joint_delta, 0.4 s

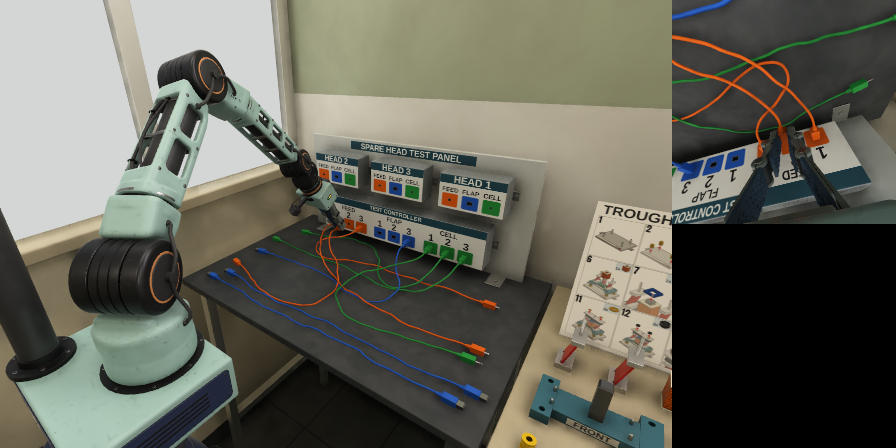R joints -32 44 -20 93 -1 12 26, 700 160 86, 57 -3 -82, 5 100 0, 13. Torso joints 373. Base. Camera -134 -508 570, 71 57 -41, 62 -79 -3

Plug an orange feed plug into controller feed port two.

R544519543471495493467487
